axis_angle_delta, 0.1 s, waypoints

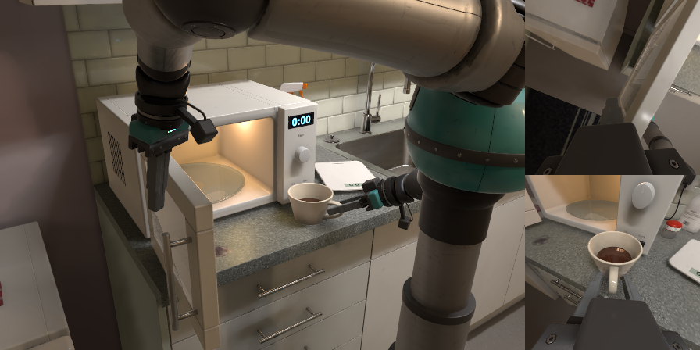R 239 -306 57, 83 -22 -51, -26 -96 -2, 37. L 434 179 272, 20 -4 -98, -19 -98 0, 0. Camera 74 678 573, 32 -86 -40, -94 -35 0

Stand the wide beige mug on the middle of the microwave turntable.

right position: 1.1 -0.4 -1.2; rotation: 0.60 -0.20 -0.77 0.3; gripper: 3.4
left position: 0.0 0.0 0.0; rotation: 0.92 0.39 0.03 0.5
